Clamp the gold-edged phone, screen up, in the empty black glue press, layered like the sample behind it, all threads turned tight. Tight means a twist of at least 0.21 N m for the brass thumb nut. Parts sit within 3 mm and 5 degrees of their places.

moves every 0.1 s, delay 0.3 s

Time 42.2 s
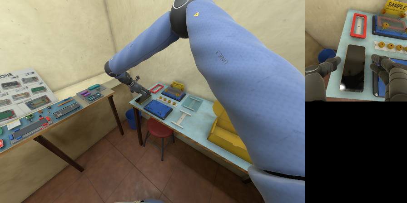C541 R480632428538581544582492444085t500445677i515552678m485553678e528504351

R500505499
hold
hold
Rt500504500i500496500m500496500
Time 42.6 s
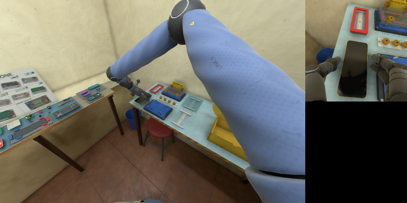C541 R480638428538581544582492444085t500445677i515552678m485553678e527507352

Rt500512500i500488500m500488500
Rt500512500
Rt500512500i500488500m500488500
Rt500500499i500501500m500500499
Rt500502499i500502499m500497499
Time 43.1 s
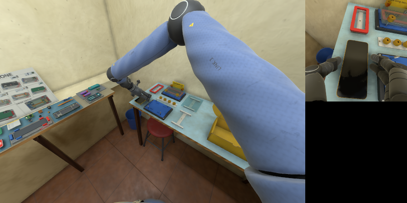C541 R480638428538581544582492444072t500452677i515546678m485547678e527507352

Rt500505498i500501499m500494498
Rt500506499m500494499
Rt500509499i500495499m500491499
Ri500496500
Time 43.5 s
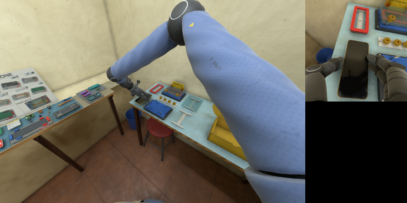C541 R480638428538581544582492444069t500453676i515543678m485547678e527507352

hold
Ri500498500m500490499
hold
hold
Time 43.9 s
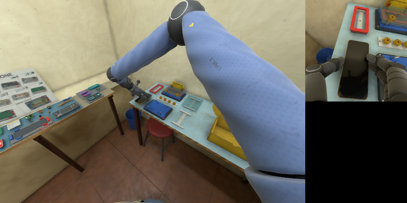C541 R480639428538581544582492444065t500455676i515538677m485547678e527507352

R499496499
R499494499
R500492499
R500491499
R500491499
R500492498
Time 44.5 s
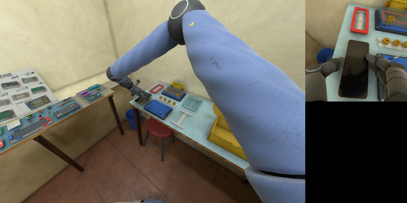C541 R480637428538581544582492444065t500455676i515538677m485547678e527506352

hold
hold
hold
R500492499
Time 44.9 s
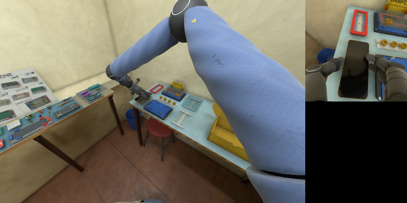C541 R480634428538581544582492444065t500455676i515538677m485547678e528505351

R500485499
R503477496499499500500
R507472492498495501500e517478494
R514476486495486502500
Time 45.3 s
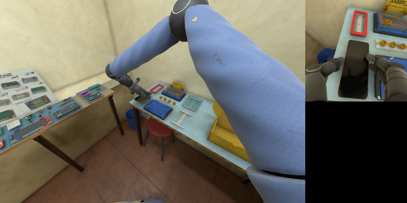C541 R480632428538581544582492444065t500455676i515538677m485547678e528503350

R520484481491476502500
R522491481490471503500
R520496482491470504500
R519498482493469504500
